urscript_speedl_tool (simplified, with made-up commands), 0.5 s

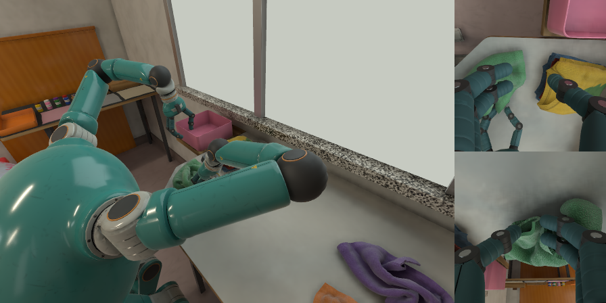R -131 564 648, -34 84 42, -76 1 -65, 21, tips 0 -19 145, 12 19 146, -12 19 146. L -207 434 813, 16 98 13, 75 -21 63, 40, tips 0 29 146, 12 -28 146, -12 -28 147. Base. Camera 598, -4 56 83, 100 8 0

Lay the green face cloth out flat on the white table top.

right: speedl(in_tool([0.001, 0.012, 0.001, 0.00, 0.00, 0.00]), a=5)
right: rq_move(235)
right: set_thumb([0.000, 0.010, -0.001])
right: set_index([0.000, -0.008, -0.001])
right: set_middle([0.000, -0.008, 0.000])
left: speedl(in_tool([0.000, 0.000, 0.000, 0.00, 0.00, 0.00]), a=5)
left: rq_move(174)
left: set_thumb([0.000, 0.000, 0.000])
left: set_index([0.000, 0.000, 0.000])
left: set_middle([0.000, 0.000, 0.000])
set_base([0.000, 0.000, 0.000])
